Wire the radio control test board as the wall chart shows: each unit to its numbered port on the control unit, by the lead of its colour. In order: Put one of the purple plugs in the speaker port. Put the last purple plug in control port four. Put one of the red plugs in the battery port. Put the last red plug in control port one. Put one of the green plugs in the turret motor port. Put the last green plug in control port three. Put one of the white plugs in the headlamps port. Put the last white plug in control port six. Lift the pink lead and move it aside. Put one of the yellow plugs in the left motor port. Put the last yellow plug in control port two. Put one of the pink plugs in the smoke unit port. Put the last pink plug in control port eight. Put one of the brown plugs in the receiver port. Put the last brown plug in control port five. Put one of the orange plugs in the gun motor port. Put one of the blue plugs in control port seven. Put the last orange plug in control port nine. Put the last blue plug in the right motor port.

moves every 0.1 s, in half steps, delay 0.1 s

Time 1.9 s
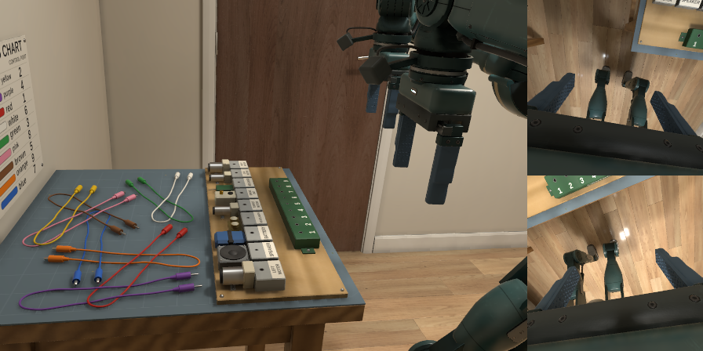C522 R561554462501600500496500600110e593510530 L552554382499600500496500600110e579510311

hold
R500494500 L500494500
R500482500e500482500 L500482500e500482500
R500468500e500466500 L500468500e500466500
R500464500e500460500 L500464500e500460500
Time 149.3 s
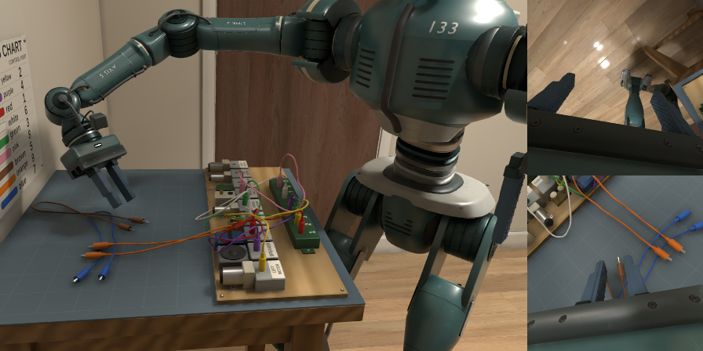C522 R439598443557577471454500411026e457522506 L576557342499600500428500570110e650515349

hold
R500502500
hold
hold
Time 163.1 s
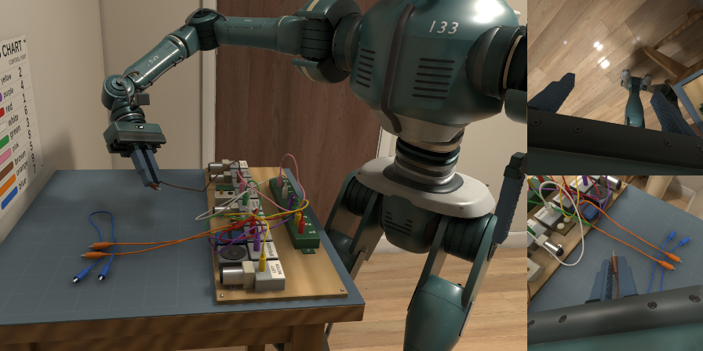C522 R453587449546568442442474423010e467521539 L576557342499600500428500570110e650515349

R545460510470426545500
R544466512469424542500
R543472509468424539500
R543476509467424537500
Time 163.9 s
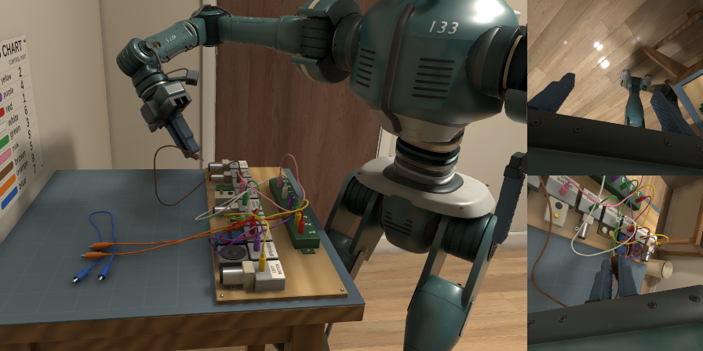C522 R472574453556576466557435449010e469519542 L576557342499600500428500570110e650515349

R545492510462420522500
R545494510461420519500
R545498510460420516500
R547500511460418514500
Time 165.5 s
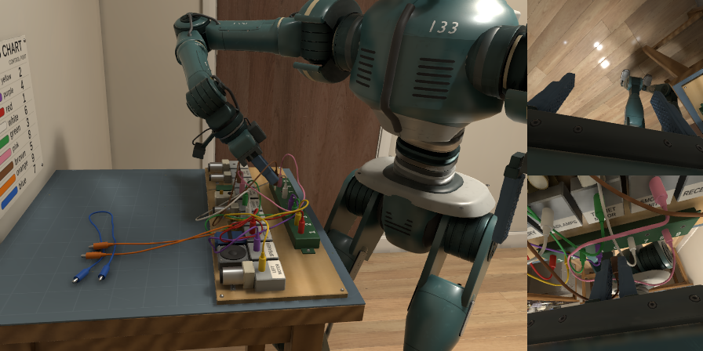C522 R512590462564576510485499599010e462524527 L576557342499600500428500570110e650515349

R504512500
R502506501
hold
R500500500
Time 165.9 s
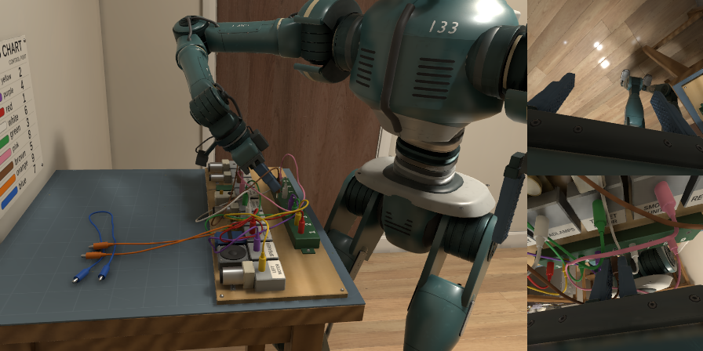C522 R513593462564576510485499599010e461525526 L576557342499600500428500570110e650515349

hold
hold
R506492501497500501500e500488504
R517486503e501492505
R526494503e500500500
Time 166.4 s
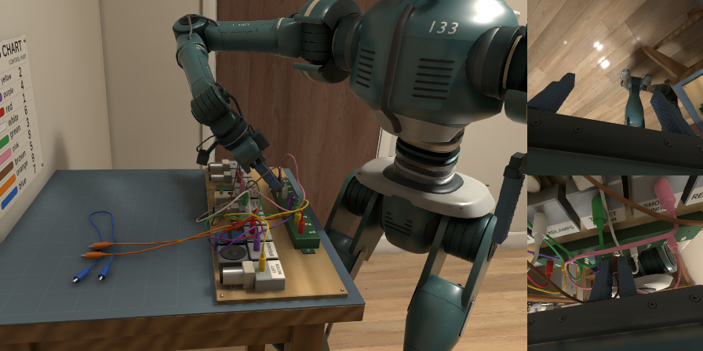C522 R514592462563577509485501599010e461524526 L576557342499600500428500570110e650515349

R530510504e497504494
R521520503498500499500
R511522502
R503518502
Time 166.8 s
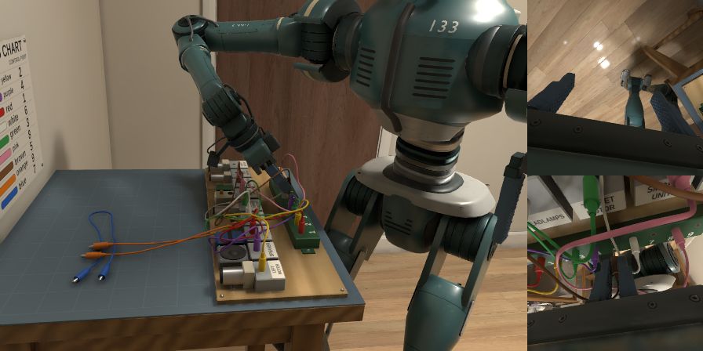C522 R519594463564577508485501599010e461525525 L576557342499600500428500570110e650515349

R500514500
R498512499
R500514500
R500516500
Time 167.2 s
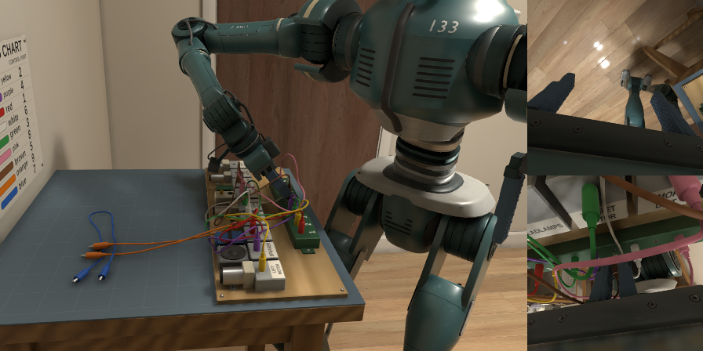C522 R519597463564577508485501599010e461526525 L576557342499600500428500570110e650515349

R501520498
R501520498
R501520498499500502500
R500520500
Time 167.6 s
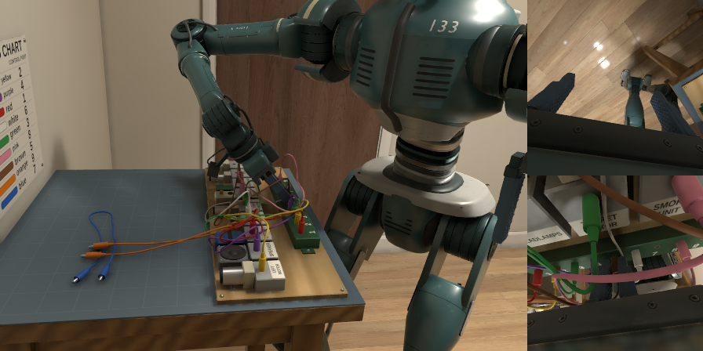C522 R519600463564576509485501599010e461527524 L576557342499600500428500570110e650515349

R500510500
R500504500
R500500500
R501498498
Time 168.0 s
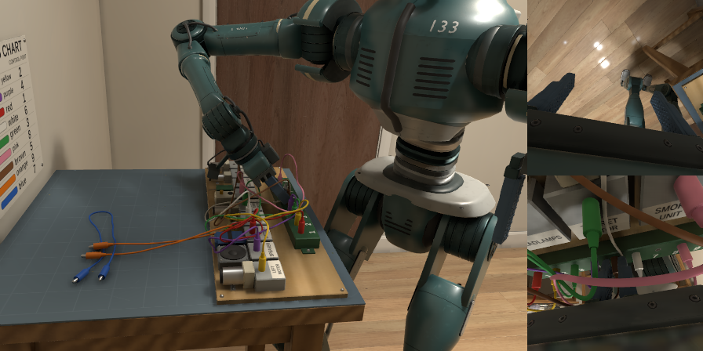C522 R519600463564577509485501599010e461528524 L576558342499600500428500570110e650515349

hold
hold
hold
R500498500500500500510
R500498500500500500507
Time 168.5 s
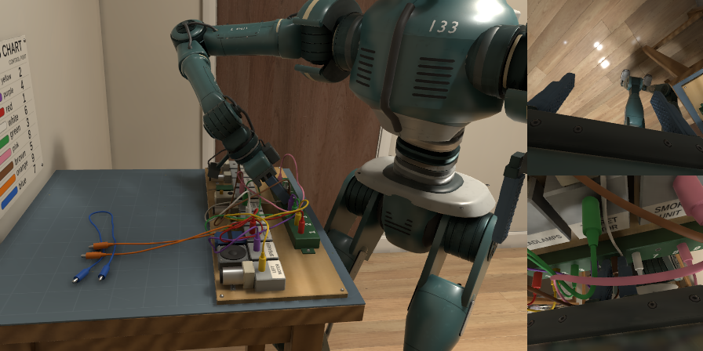C522 R519600463563577509485501599010e461527524 L576557342499600500428500570110e650515349

hold
hold
R498498499
R492490498
R480478498
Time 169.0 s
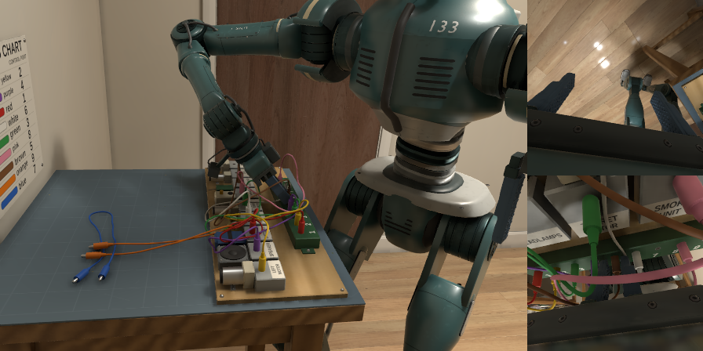C522 R519600463563577509485501599017e461527524 L576557342499600500428500570110e650515349

R471466497
R460448493499500502500
R447428483498500508500
R431426472494498522509
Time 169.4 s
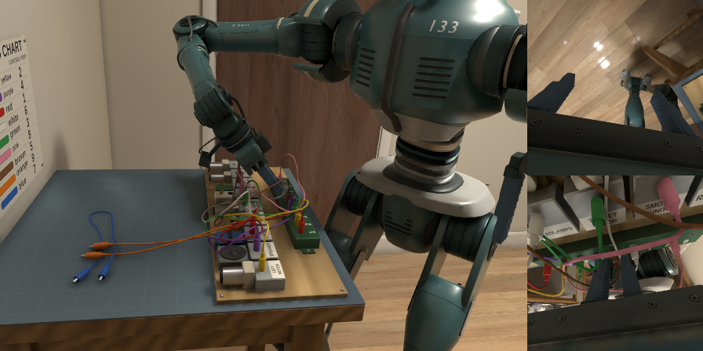C522 R513592462563577508485501599017e462524527 L576557342499600500428500570110e650515349

R408442459490498538500e499464495 Le500502500
R393464450485498549500e495468485
R385482447484496555500e493474480
R384496445485496558500
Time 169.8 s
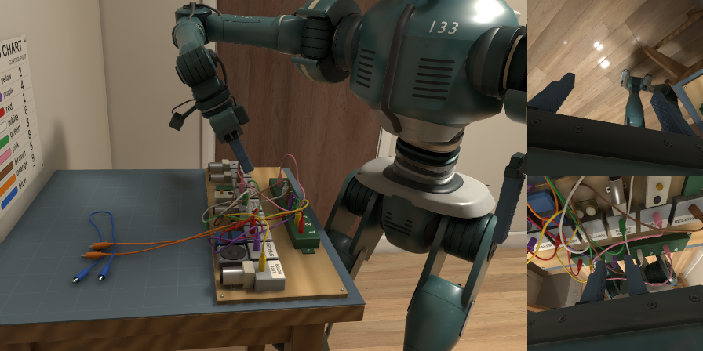C522 R495580454542591503483505598026e461518527 L576557342499600500428500570110e650516349

R382506444487496559500
R382514444487496559500
R384520445488496560500
R386530446487496562500e490500457
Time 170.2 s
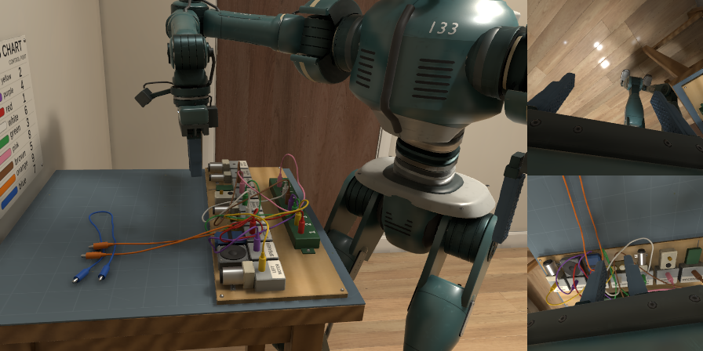C522 R470580442501600493477507597026e459515520 L576557342499600500428500570110e650516349

R389536445487496562500
R392542447488496560500
R399550451490498557500
R419552460494498547500
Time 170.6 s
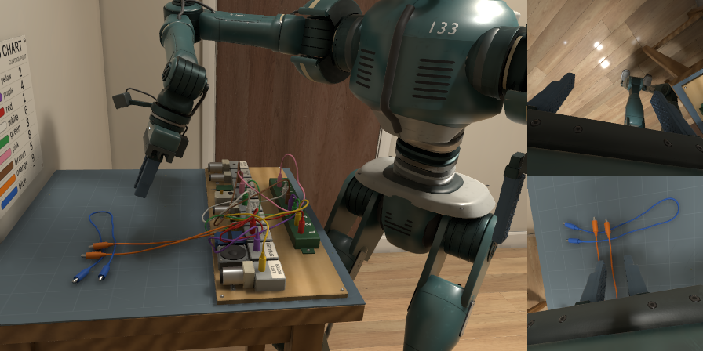C522 R447587431460590485472504596026e457517511 L576557342499600500428500570110e650516349

R449548473496498530500
R472538484497498517500
R488528493
R497518498
